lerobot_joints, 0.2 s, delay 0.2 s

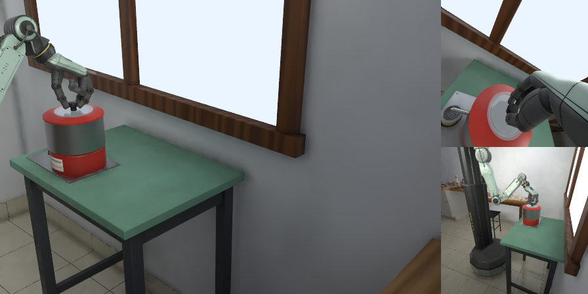R joints -29 8 129 -18 -104 20, 513 190 210, 0 0 -100, 100 -2 0, 19, tips 19 34 148, 31 72 150, 8 72 149, -13 52 67. Torso joints 667. Base. Camera 123 -1232 665, 50 77 -39, 84 -54 1
{"j1.pos": -29.2, "j2.pos": 8.2, "j3.pos": 129.3, "j4.pos": -18.2, "j5.pos": -103.7, "j6.pos": 20.4, "grip.pos": 17, "thumb_x.pos": 19.3, "thumb_y.pos": 34.0, "thumb_z.pos": 148.4, "index_x.pos": 30.8, "index_y.pos": 71.8, "index_z.pos": 149.9, "middle_x.pos": 8.5, "middle_y.pos": 72.4, "middle_z.pos": 149.4, "ring_x.pos": -13.4, "ring_y.pos": 52.0, "ring_z.pos": 66.8, "t1.pos": 667.0, "forward.pos": 0.0, "left.pos": 0.0, "turn_left.pos": 0.0}

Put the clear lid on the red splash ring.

{"j1.pos": -29.2, "j2.pos": 8.4, "j3.pos": 129.5, "j4.pos": -18.2, "j5.pos": -104.1, "j6.pos": 20.3, "grip.pos": 18, "thumb_x.pos": 19.3, "thumb_y.pos": 32.9, "thumb_z.pos": 148.4, "index_x.pos": 30.8, "index_y.pos": 72.8, "index_z.pos": 149.8, "middle_x.pos": 8.5, "middle_y.pos": 73.4, "middle_z.pos": 149.4, "ring_x.pos": -13.4, "ring_y.pos": 52.0, "ring_z.pos": 66.8, "t1.pos": 667.0, "forward.pos": 0.0, "left.pos": 0.0, "turn_left.pos": 0.0}
